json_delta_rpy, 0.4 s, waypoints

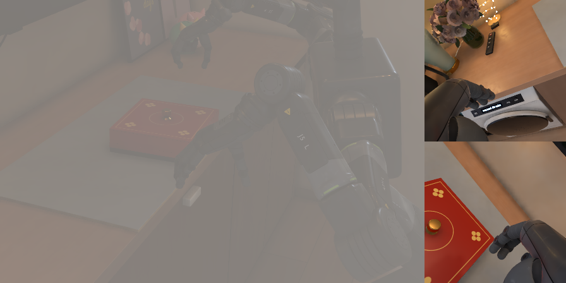R 430 -386 204, 1 0 -100, 100 7 1, 52, tips 15 13 124, 23 80 125, 6 80 125, -10 40 66, -21 39 59. L 324 376 242, 0 0 -100, -100 0 0, 96, tips 15 12 123, 21 -106 124, 4 -106 125, -13 -107 122, -28 -104 102. Base. Camera 281 1496 837, 4 -91 -42, -100 -6 4

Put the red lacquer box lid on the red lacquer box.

{"right": {"position": {"x": -3.0, "y": -6.9, "z": -0.4}, "rotation": {"roll": -0.2, "pitch": 0.2, "yaw": -0.1}, "thumb": {"thumb_x": 0.1, "thumb_y": 0.1, "thumb_z": 0.0}, "index": {"index_x": -0.1, "index_y": 0.5, "index_z": 0.0}, "middle": {"middle_x": 0.0, "middle_y": 0.5, "middle_z": 0.0}, "ring": {"ring_x": -0.1, "ring_y": 0.3, "ring_z": 0.2}, "little": {"little_x": -0.2, "little_y": 0.1, "little_z": -0.1}}, "left": {"position": {"x": 0.2, "y": 0.2, "z": -0.1}}, "base": {"forward": 0.1, "left": -0.2, "turn_left": 0.0}}
